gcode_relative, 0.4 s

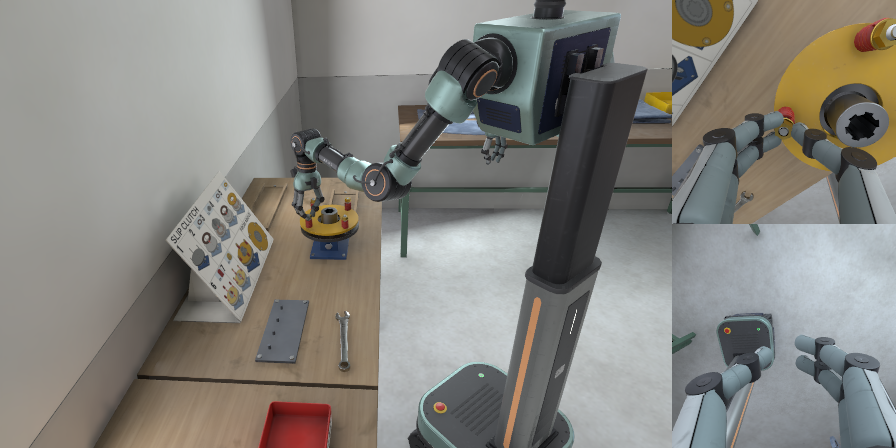R 363 -321 1040, 0 0 -100, 0 -100 0, 22, tips 0 -20 145, 12 19 146, -12 19 147. L 527 376 1002, -1 6 -100, -3 -100 -6, 7, tips 0 15 145, 12 -9 146, -12 -10 147. Base. Camera -561 1053 1699, 70 -51 -50, -60 -80 -4

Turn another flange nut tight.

T1 G91 G1 X0.0 Y0.0 Z0.0 A0.0 B0.0 C0.0 S21.9
T2 G91 G1 X-2.0 Y0.7 Z0.2 A-0.1 B-0.2 C-48.6 S0.0
T2 M100 (thumb) 0.0 -4.9 -1.1
T2 M100 (index) 0.0 3.7 -1.4
T2 M100 (middle) 0.0 3.9 -0.9
